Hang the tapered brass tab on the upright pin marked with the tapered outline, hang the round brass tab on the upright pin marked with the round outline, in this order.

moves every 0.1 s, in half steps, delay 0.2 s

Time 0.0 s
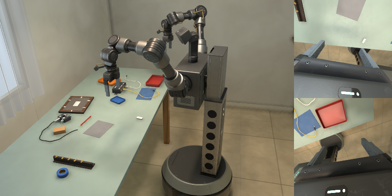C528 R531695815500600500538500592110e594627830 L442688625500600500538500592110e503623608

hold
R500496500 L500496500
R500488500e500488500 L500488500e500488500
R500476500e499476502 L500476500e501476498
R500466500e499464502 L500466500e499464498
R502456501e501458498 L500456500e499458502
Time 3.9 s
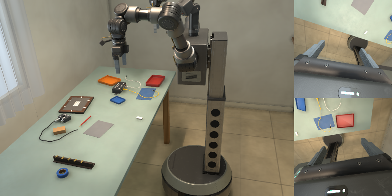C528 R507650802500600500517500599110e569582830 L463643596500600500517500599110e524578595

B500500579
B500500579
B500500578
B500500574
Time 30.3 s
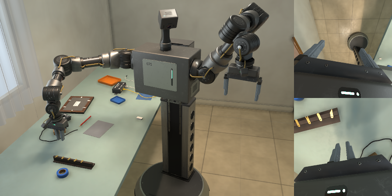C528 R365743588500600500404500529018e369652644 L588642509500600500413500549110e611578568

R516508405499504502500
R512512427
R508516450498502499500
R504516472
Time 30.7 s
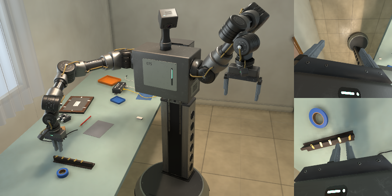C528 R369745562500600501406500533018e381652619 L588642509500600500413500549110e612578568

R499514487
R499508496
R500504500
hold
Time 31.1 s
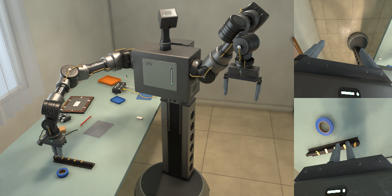C528 R369748557500600500406500534018e387656611 L588642509500600500413500549110e612578568

R500500500
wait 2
R501506502
R502514507500498500500
R504524509500496500500
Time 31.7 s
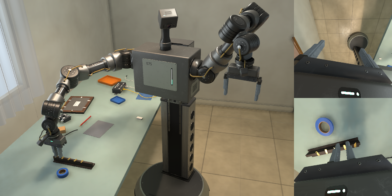C528 R369748556500600500406500534018e387656611 L588642509500600500413500549110e612578568

R503530511500496500500
R504530509500496500500
R502526507
R501518502
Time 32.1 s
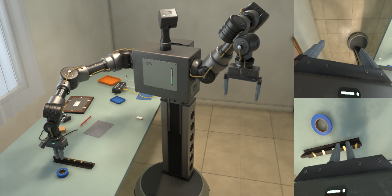C528 R370754559500600500405500532018e386659612 L588642509500600500413500549110e612578568

R502510501
R502504501
hold
hold
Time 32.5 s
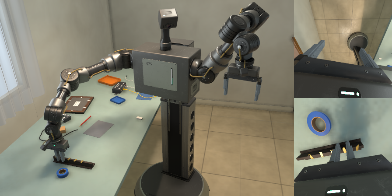C528 R371757559500600500405500531018e386662613 L588642509500600500413500549110e612578568

hold
hold
R500500500500500500497
hold
R499500502
R499500502500500500497
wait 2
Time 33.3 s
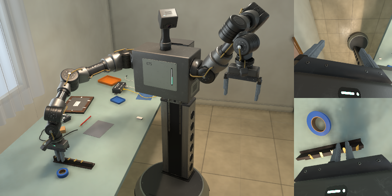C528 R371757559500600500405500531015e385662613 L588642509500600500413500549110e612578568

R499500502500498500497
hold
R500498500500500500497
hold
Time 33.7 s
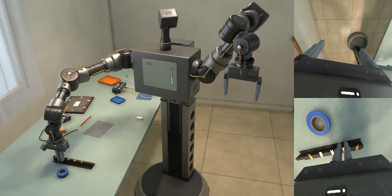C528 R370757559500600500405500530008e385662613 L588642509500600500413500549110e612578568

hold
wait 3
R500496500
R500490500
R500482500
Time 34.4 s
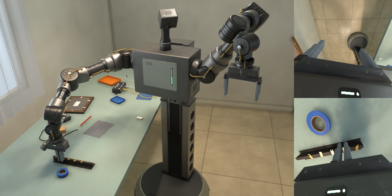C528 R370757559500600500405500530007e385662613 L588642509500600500413500549110e612578568

R500478500
R500480500
R500486500
hold
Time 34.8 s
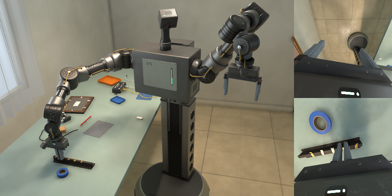C528 R370754559500600500405500530007e385660614 L588642509500600500413500549110e612578568

hold
hold
R499498502
R499494504
R497486510500504500500
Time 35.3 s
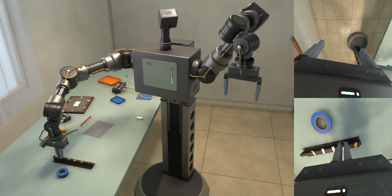C528 R370752559500600500405500530007e385658614 L588642509500600500413500549110e612578568

R495478519500506500500
R490472537500508500500
R483470555500514500500
R476474578500520500500e453474580
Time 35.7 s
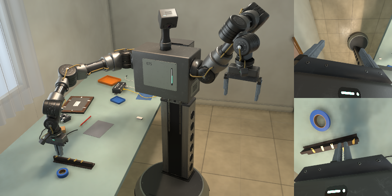C528 R370749562500600500406500533007e383657616 L588642509500600500413500549110e612578568

R471482598500524500500
R468490614500528500500
R466496623501532498500
R463498627501532498500
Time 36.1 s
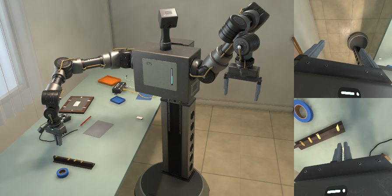C528 R364744580500600500412500547007e373652633 L588642509500600500413500549110e612577568

R463500627500532500500
R463500627500534500500
R465500627501534498500
R464500629502532499500
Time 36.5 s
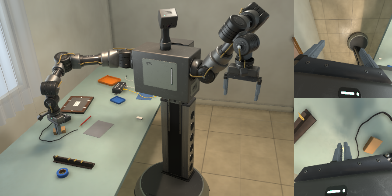C528 R357743608500600499426500567007e366653660 L588642509500600500413500549110e612577568

R465500627502532501500
R463500627500532500500
R463500627500532500500
R463500627500534500500
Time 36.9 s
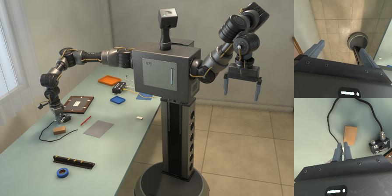C528 R349743635500600500445500583007e367654686 L588642509500600500413500549110e612577568

R463500627500534500500
R465500627502532501500
R465500627502532501500e535514570
R465500627500532500500e534516563
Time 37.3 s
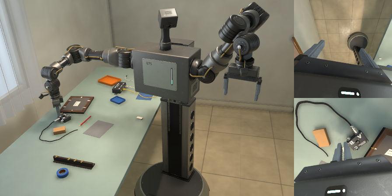C528 R341743663500600499467501595007e373656708 L588642509500600500413500549110e612577568

R465502627500534500500e531508554
R464506623502532501500e523490537
R466512615502530501500e514480523 Le504500499
R470524602502526501500e506486510
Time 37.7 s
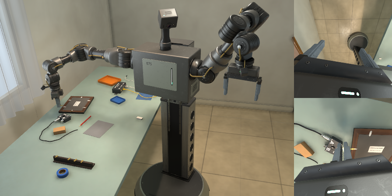C528 R333744690500600499491501600007e380659722 L588642509500600500413500549110e611578568

R475536584502522501500
R479546561501516502500
R485548539499510502500
R493542525
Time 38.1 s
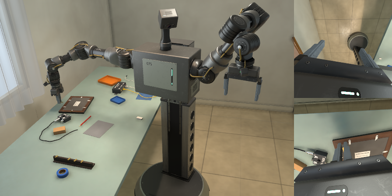C528 R327750711501600500510500599007e382657724 L588642509500600500413500549110e612578568

R497530512502502501500
R499518504502502501500
R500508500
hold
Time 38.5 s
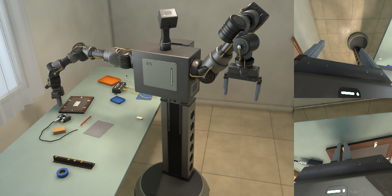C528 R326757716500600500513500599007e380658721 L588642509500600500413500549110e612578568

hold
hold
R500500500
hold
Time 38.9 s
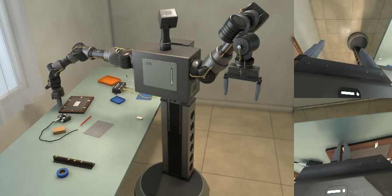C528 R326759716500600500514500599007e379658721 L588642509500600500413500549110e612578568

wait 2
R500502500
R500504500
R500504500
R500504500
R500504500
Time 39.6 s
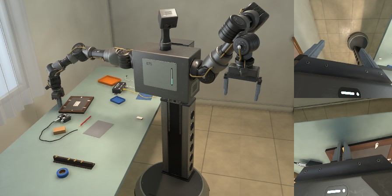C528 R326759716500600500514500599007e379658720 L588642509500600500413500549110e612578568

hold
R500502500
R500504500
hold
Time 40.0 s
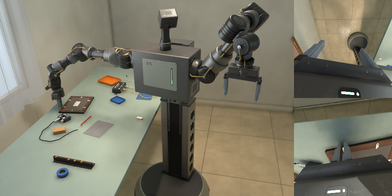C528 R326760716500600500514500599007e379658720 L588642509500600500413500549110e612578568

R500502500
R500502500
R500502500
R500502500
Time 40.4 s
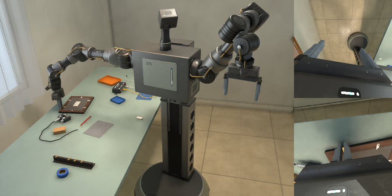C528 R326761716500600500514500599007e379659720 L588642509500600500413500549110e612578568

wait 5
R500500500500500500511
hold
hold
hold
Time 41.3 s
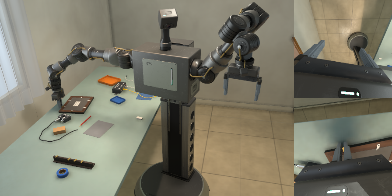C528 R326761716500600500514500599007e379659719 L588642509500600500413500549110e612578568

hold
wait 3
R501496498500500500512
R501492498
R500484500
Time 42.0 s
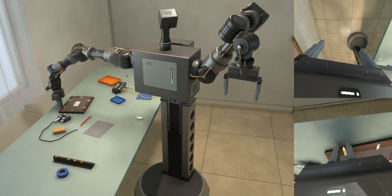C528 R326761716500600500514500599018e379659719 L588642509500600500413500549110e612578568

R501474502
R502460501
R502448501
R500440500
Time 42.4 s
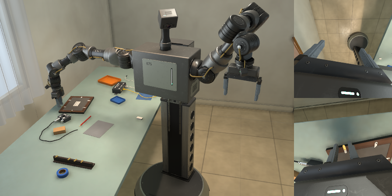C528 R326757716500600500514500599030e380658721 L588642509500600500413500549110e612578568

R500440500
R501450498
R500462500
R500476500e501486502
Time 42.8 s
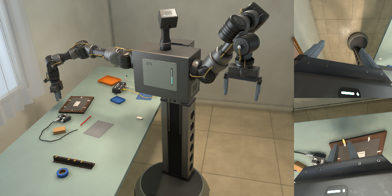C528 R326744716500600500514500599030e382655725 L588642509500600500413500549110e612578568

R500490500e499484502
R500496500
hold
hold
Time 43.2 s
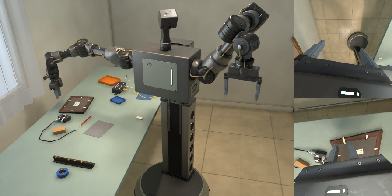C528 R326740716500600500514500599030e383653726 L588642509500600500413500549110e611578568

hold
hold
hold
hold
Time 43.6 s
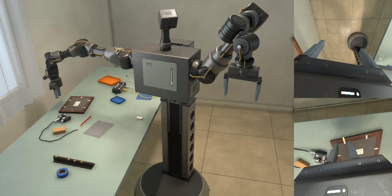C528 R326740716500600500514500599030e383653725 L588642509500600500413500549110e611578568

hold
hold
hold
hold
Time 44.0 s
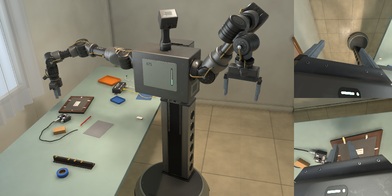C528 R326740716500600500514500599030e383653725 L588642509500600500413500549110e611578568

done
